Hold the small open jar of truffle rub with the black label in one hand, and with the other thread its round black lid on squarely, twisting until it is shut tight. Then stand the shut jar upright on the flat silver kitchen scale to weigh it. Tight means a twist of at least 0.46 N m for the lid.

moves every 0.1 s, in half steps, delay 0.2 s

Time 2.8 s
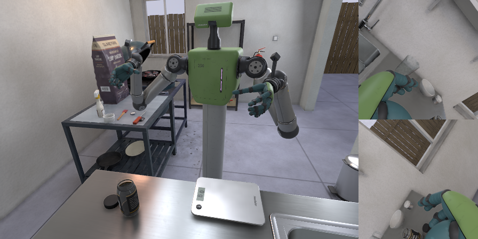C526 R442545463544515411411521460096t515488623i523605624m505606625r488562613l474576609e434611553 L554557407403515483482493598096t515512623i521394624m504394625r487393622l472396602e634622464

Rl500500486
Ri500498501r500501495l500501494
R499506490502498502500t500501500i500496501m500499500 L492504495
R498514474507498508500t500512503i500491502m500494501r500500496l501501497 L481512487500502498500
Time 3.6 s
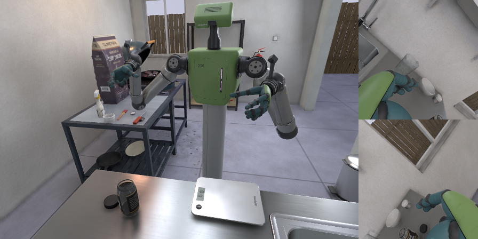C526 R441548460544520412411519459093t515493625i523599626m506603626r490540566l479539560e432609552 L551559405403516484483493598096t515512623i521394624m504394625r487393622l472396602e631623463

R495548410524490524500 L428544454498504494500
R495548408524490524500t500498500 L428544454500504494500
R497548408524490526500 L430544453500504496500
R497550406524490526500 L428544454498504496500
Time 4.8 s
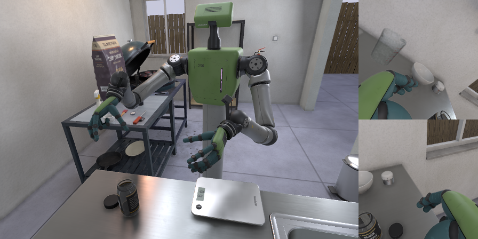C526 R437582401532582452418498443094t515492624i523601625m506602626r490540566l479539559e432591510 L504588375404526492492498600096t515512623i521394624m504394625r487393622l472396602e601622452

R499564416518492519500 L427548462498502496500e461470469
R500568420515494517500 L431550461498502496500e460470471
R500566428511496513500 L435550469e450476482
R499562442507496509500 L442546478500500498500e451482492
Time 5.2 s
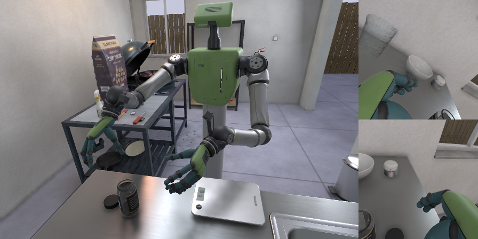C526 R436596382522592467423496437094t515492624i523601625m506602626r490540566l479539559e441584494 L488599366405529495495500600096t515512623i521394624m504394625r487393622l472396602e591617446

R501550460504498506500 L457536487e460486497
R502540474 L469528492e470492500
R501526484 L482518497e482496501
Le490498501
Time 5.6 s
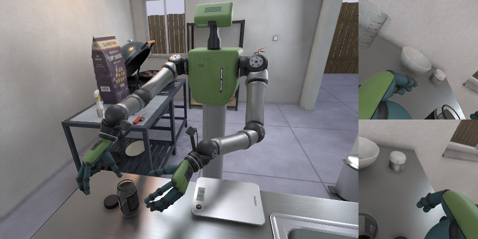C526 R435609370516595475425495434094t515492624i523601625m506602626r490540566l479539559e451579483 L475609361405531496496500600096t515512623i521394624m504394625r487393622l472396602e582612443

hold
hold
R502502500500498502500i500499500 L498502500m500501500r500501500
R502506502502492504500t500506500i500493500m500494500 L490508505t500494501i500506501m500506500r500506500l500504502
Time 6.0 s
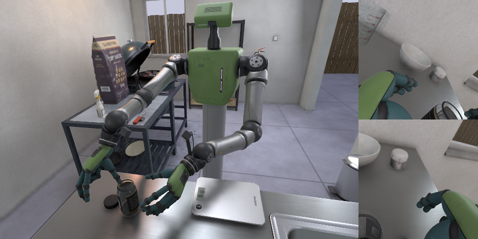C526 R435613368515595474425494434094t515492624i523601625m506602626r490540566l479539559e454579482 L473611360405531495495500600096t515512623i521394624m504394625r487393622l472396602e579612443

R504510504504484506500t500511500i500488500m500489500 L479512512t500489501i500511501m500512500r500512500l500509504
R506514506506476506500t500511500i500488500m500489500 L469516512t500492501i500507501m500512500r500512500
R508516505509472507500t500510500i500495500m500489500 L461516511t500494500i500505500m500505500r500505500
R506516506509472509500t500504500i500496500m500495500 L458514505t500496501r500503500l500502502
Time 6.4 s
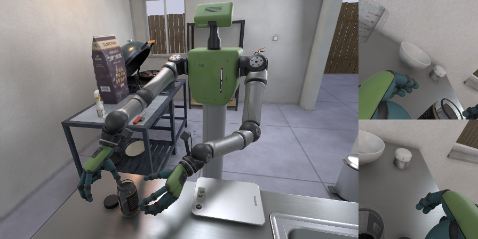C526 R436614368514596477429494430082t515498625i523593625m506596626r490540566l479539559e453579482 L471613362405531495495500600090t515506624i521401625m504400625r488400622l472400605e577612445

R508516505509472509500t500504500m500496500 L456512501t500481501i500510501m500503500
R507524508509472507500t500509500i500494500m500496499r500500499 L462510499t500498500i500502500m500502500
R506530506506474506500t500500499i500499500m500498500r500501500 L470506498t500489500i500505500m500504500e481476487
R504534504504484504500t500506499i500496500m500496499 L480506500t500508499i500497499m500499500
